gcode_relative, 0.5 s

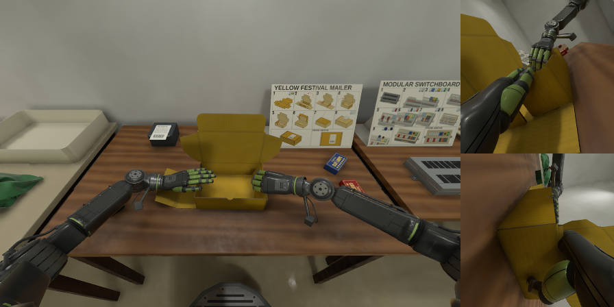R 481 -119 35, 66 27 -71, -13 96 24, 22, tips 15 31 122, 21 70 125, 4 66 125, -13 64 121, -27 66 109. L 458 131 6, 2 -60 -80, -17 79 -59, 28, tips 49 -106 74, 27 -143 97, 4 -154 102, -18 -145 97, -40 -123 85. Base. Head 0 45. Camera 97 1 586, 71 0 -70, 0 -100 0

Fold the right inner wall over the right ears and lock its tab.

T1 G91 G1 X-0.6 Y-0.1 Z-6.6 A-4.2 B-0.2 C-3.9 S1.7
T1 M100 (thumb) -0.1 2.4 0.2
T1 M100 (index) -0.8 -0.7 0.9
T1 M100 (middle) -0.4 0.1 1.2
T1 M100 (ring) 0.0 -1.4 0.1
T1 M100 (little) 0.0 -1.4 0.0
T2 G91 G1 X0.0 Y0.0 Z0.0 A0.0 B0.0 C0.0 S31.1
T2 M100 (little) 0.6 -0.7 -1.3
